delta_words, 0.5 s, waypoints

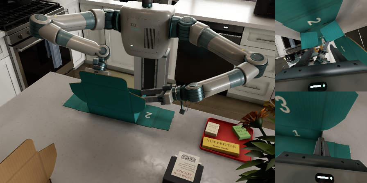R -224 758 966, -21 74 -64, -95 0 32, 2. L 17 709 961, -91 30 30, -36 -18 -91, 77. Base. Camera 808, 0 58 82, 100 -1 0

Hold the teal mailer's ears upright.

R right 3 down 7 away 8 tipnear 12 tipleft 4 close 2 L left 5 down 25 near 17 tipaway 10 ccw 4 tipright 4 open 1 B500500500
